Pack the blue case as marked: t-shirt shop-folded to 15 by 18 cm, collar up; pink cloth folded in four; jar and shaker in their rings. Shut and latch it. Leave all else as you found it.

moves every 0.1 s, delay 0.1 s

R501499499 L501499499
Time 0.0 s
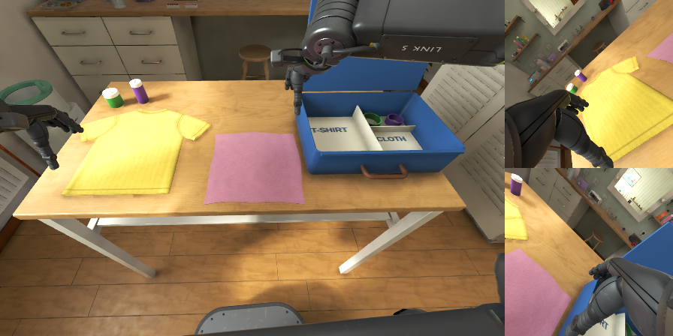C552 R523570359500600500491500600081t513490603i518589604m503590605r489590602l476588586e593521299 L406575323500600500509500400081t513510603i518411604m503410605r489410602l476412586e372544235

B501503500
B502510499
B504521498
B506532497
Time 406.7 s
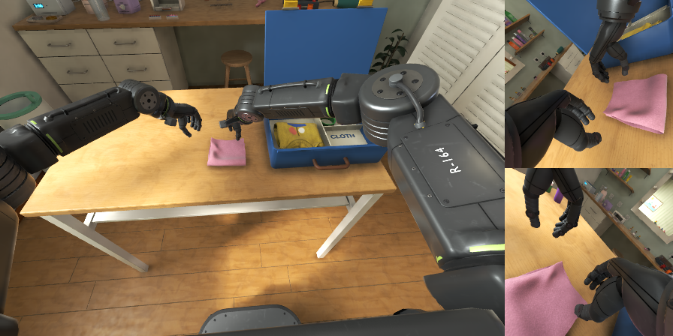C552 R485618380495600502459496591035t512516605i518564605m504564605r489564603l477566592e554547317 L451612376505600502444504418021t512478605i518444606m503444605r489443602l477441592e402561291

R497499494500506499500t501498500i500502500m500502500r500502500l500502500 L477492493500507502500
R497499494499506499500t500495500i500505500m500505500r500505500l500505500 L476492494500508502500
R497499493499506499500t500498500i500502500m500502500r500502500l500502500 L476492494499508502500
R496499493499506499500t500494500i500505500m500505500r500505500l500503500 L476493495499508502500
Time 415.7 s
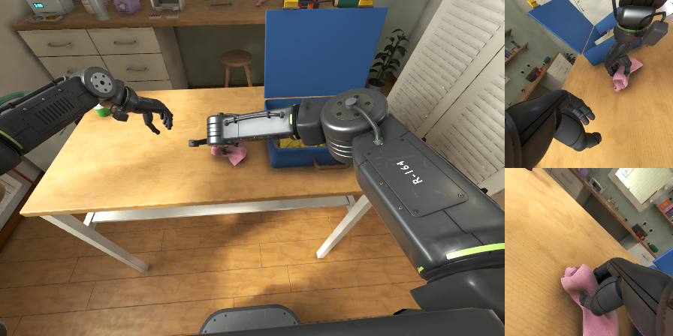C552 R477628370500600502497498600006t513532602i518551605m504551604r489549602l477550592e542556316 L431606372501600500428500431022t512478605i518444606m503444605r489443602l477441592e395559285

R503474499i499494498r500498500e504483501
R503474499
R504474500
R504474499499499500500i500494498
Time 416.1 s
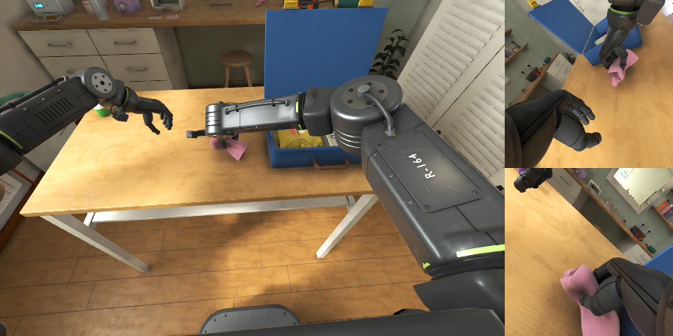C552 R477620370500600502497498600006t513532603i517551605m504551604r489549603l477549592e544550316 L431607372500600500428500431022t512478605i518444606m503444605r489443602l477441592e395559285

R505474500
R506474499499499500500
R507474500499499500500t501508498
R507474500499499500500
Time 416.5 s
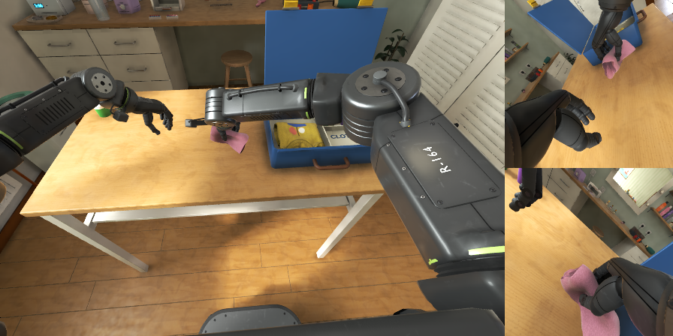C552 R479612370500600501496499600006t513532603i518551605m504551604r489548603l477549592e547546316 L431607372501600500428500431022t512478605i518444606m503444605r489443602l477441592e395559285

R507475500499498500500m500498500r501498499l500499500
R507477500t501509497i499493498
R506482499m500497499e504490499
R505487499r500498500e502492499
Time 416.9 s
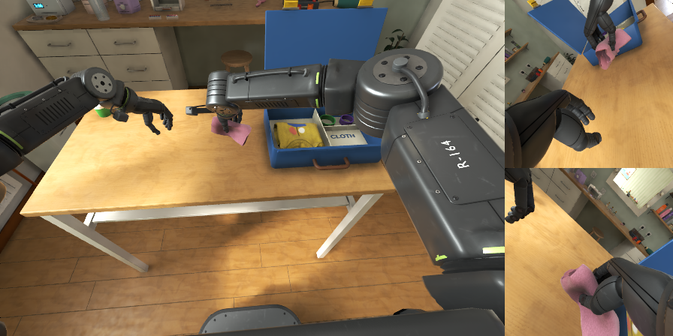C552 R481603371500600500494500600006t513532603i518551605m504551605r489548603l477548592e550541316 L431607372501600500428500431022t512478605i518444606m503444605r489443602l477441592e395559285

R504493499l500499500
R502496499
Rr500498499
hold
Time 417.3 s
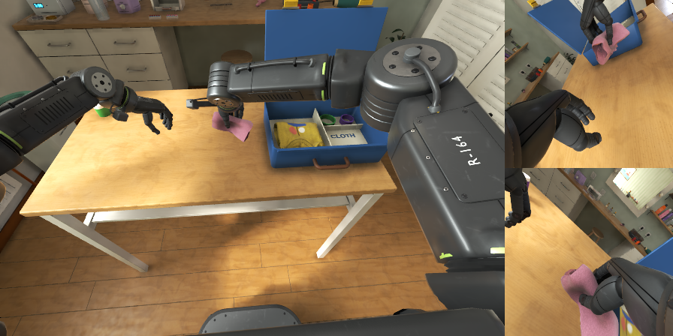C552 R482600371500600500494500600006t513532603i517551605m504550604r489548603l477547592e551539316 L431606372500600500428500431022t512478605i518444606m503444605r489443602l477441592e395559285

R501499499
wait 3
R503499499
R506498500
R511497501
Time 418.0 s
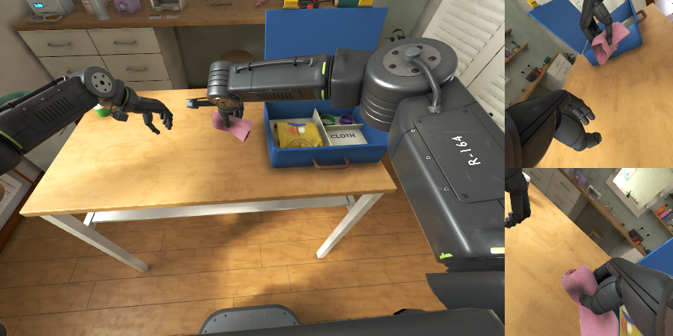C552 R482600371500600500494500600006t513532603i517551605m504550604r489547603l477547592e551539316 L431606372500600500428500431022t512478605i518444606m503444605r489443602l477441592e395559285

R515496502
R520495503
R525494504500499500500
R530493505
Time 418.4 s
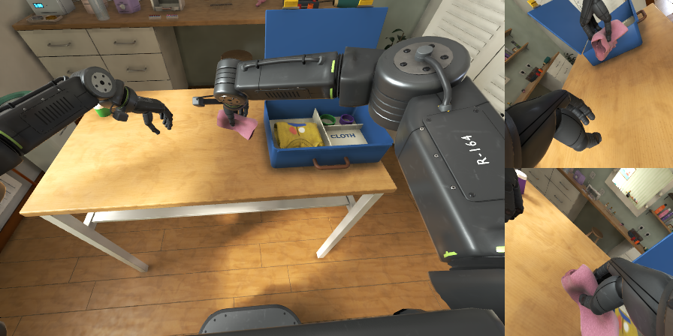C552 R486599372500600500494500600006t513532603i517551605m504550604r489547603l477547592e555538316 L431606372501600500428500431022t512478605i518444606m503444605r489443602l477441592e395559285

R535492505e528495496
R538492506e529495495
R540492506500499500500e530495494
R541494506e530497493
